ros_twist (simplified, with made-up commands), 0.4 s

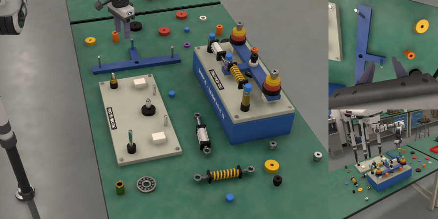R 642 -32 902, 0 0 -100, -16 99 0, 48. Base. Camera 58 -1385 1837, 36 64 -67, 87 -50 -1

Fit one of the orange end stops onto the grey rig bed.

twist: {linear: {x: 0.018, y: 0.187, z: -0.050}, angular: {x: 0.01, y: 0.00, z: -0.29}}
gripper: {position: 0.048}
cmd_vel: {linear: {x: 0.000, y: 0.000}, angular: {z: 0.000}}
